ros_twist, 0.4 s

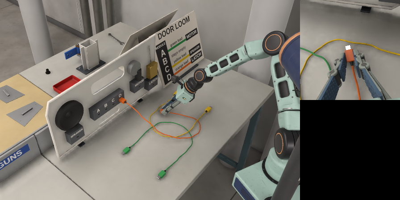R 617 171 34, 34 47 -81, 81 -58 0, 19. Base. Camera -403 759 1113, 68 -33 -65, -44 -90 0

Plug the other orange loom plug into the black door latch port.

twist: {linear: {x: 0.069, y: -0.045, z: 0.120}, angular: {x: -0.02, y: 0.03, z: -0.69}}
gripper: {position: 0.000}
cmd_vel: {linear: {x: 0.000, y: 0.000}, angular: {z: 0.000}}
